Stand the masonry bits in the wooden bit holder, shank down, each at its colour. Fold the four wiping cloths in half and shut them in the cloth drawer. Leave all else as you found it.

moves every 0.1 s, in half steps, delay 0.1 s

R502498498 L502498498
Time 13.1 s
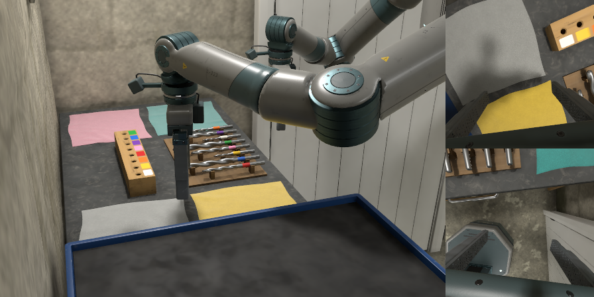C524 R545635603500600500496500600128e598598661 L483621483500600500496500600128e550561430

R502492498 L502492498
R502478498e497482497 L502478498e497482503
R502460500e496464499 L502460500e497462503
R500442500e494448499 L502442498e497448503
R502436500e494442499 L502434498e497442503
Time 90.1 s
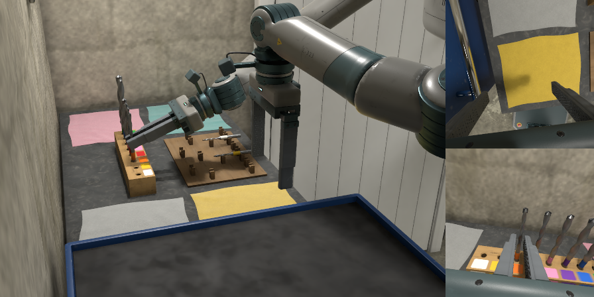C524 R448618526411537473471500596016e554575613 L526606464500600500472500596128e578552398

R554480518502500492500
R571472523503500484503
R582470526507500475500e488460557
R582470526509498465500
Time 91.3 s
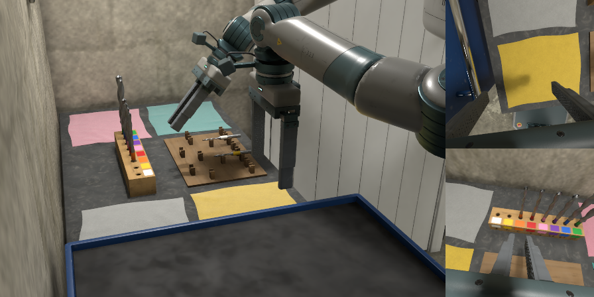C524 R475611534441579482472500596022e546557626 L526606464500600500472500596128e578551398

R552500515514500452500
R552500515514500454503
R552500515514500454500
R552500515514500454500
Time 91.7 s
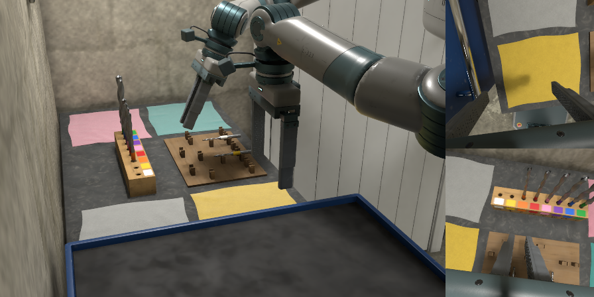C524 R483612537466593490471500596025e541549622 L526606464500600500472500596128e578552398

R552500515514500454500
R550502517514500454500
R552504517514500454500
R552504517514500454500
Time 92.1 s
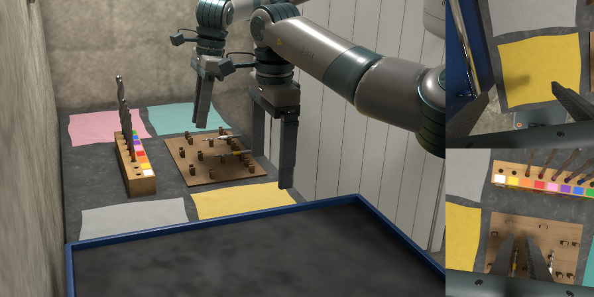C524 R490612539487599496471500596025e539547618 L526606464500600500472500596128e578552398

R552502517514500454500
R552504515514500454500
R552506517514500454500
R554508516514500454500e490496443
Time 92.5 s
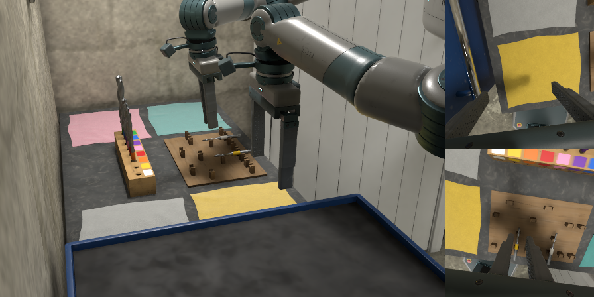C524 R498613541512599504471500596025e537546611 L526606464500600500472500596128e578552398

R555514518514500454500e491492445
R557522518514500456500e491492445
R554544518510500461500e499508449
R548566516509500469500
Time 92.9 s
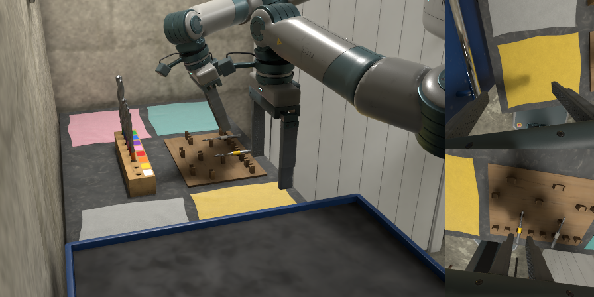C524 R506616544537592511471500596025e536545603 L526606464500600500472500596128e578552398

R536578512507500479500
R525580509
R513572505
R507560504500500498500
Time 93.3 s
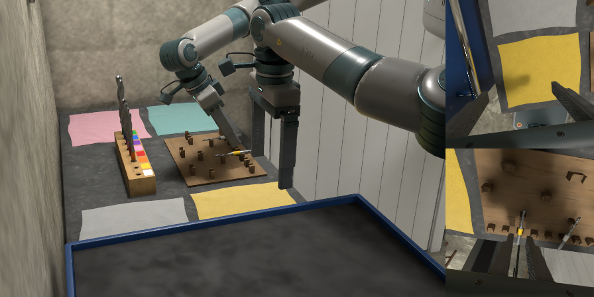C524 R511628545548587514471500596025e537550596 L526606464500600500472500596128e578552398

R505544503
R504530501
hold
hold
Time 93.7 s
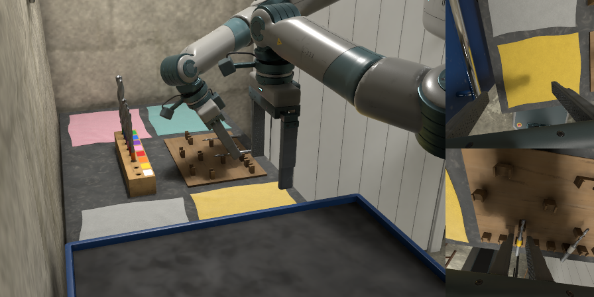C524 R512635545548586514471500596025e539554593 L526606464500600500472500596128e578552398

R502500502
hold
hold
R502498502500500500475
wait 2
